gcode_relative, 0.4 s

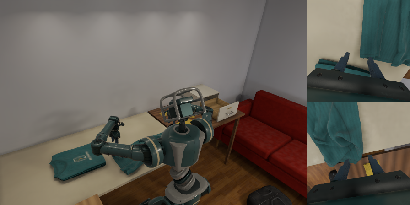R 488 -322 885, 0 0 -100, 100 -1 0, 55. L 497 237 887, 1 -1 -100, -100 -1 -1, 55. Base. Camera -737 772 1944, 72 -52 -46, -56 -82 5

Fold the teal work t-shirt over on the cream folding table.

T1 G91 G1 X5.0 Y-3.8 Z-43.3 A0.0 B0.0 C0.0 S41.0
T2 G91 G1 X-11.8 Y15.7 Z-45.1 A0.0 B0.0 C0.0 S41.4
